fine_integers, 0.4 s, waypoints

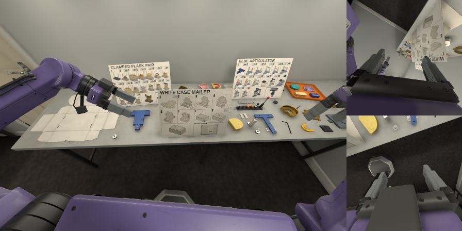R 434 -549 325, 0 0 -100, 0 -100 0, 94. L 411 189 358, 2 -80 -60, 93 24 -29, 94. Base. Head 4 52. Camera 125 5 675, 62 4 -79, 7 -100 0
43408,-54858,32497,-31411,0,1,9400,41080,18889,35780,13404,20164,-9984,9400,0,0,0,714,9055

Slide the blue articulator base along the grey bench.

43399,-54854,32504,-31421,5,2,9400,40168,30091,27994,13842,25671,-5257,9400,0,0,0,714,9055
